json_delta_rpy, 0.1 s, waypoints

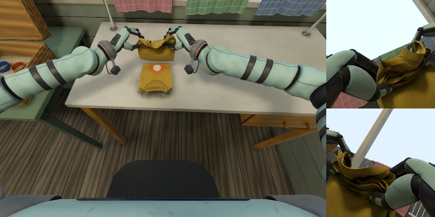R 584 -15 1027, 45 66 -59, 59 27 76, 4, tips 14 32 103, 17 49 105, 3 49 104. L 583 82 1027, 46 -67 -58, -58 27 -77, 4, tips 14 -32 104, 18 -49 105, 4 -47 104. Base. Head 0 54. Camera 129 0 1349, 47 0 -88, 0 -100 0

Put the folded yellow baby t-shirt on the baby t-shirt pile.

{"right": {"position": {"x": 24.3, "y": 1.6, "z": -18.3}, "rotation": {"roll": -0.2, "pitch": -0.4, "yaw": -0.1}, "grip": 0.00, "thumb": {"thumb_x": 2.6, "thumb_y": 27.7, "thumb_z": -15.0}, "index": {"index_x": 0.1, "index_y": -19.4, "index_z": -9.3}, "middle": {"middle_x": 0.5, "middle_y": -9.4, "middle_z": -4.4}}, "left": {"position": {"x": 24.1, "y": 2.1, "z": -18.0}, "rotation": {"roll": 0.0, "pitch": 0.0, "yaw": 0.2}, "grip": 0.01, "thumb": {"thumb_x": 2.4, "thumb_y": -29.7, "thumb_z": -16.1}, "index": {"index_x": -1.4, "index_y": 21.8, "index_z": -10.9}, "middle": {"middle_x": -0.1, "middle_y": 8.6, "middle_z": -4.6}}, "base": {"forward": 0.0, "left": 0.2, "turn_left": 0.0}, "head": {"pan": 0.1, "tilt": -0.1}}
